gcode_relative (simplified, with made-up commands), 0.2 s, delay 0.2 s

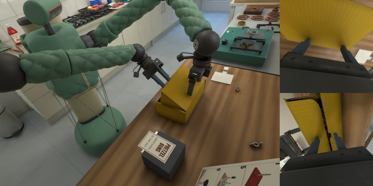R 702 312 923, 72 22 -65, -62 -20 -76, 47. L 818 377 930, -11 -4 -99, -29 96 0, 100. Base. Camera 1136 -98 1402, -65 38 -66, 60 78 -15

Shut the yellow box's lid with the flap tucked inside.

T1 G91 G1 X-11.7 Y-5.0 Z6.1 A0.2 B0.0 C0.0 S47.8
T2 G91 G1 X-1.0 Y-0.1 Z-1.1 A0.1 B-0.8 C0.3 S100.3
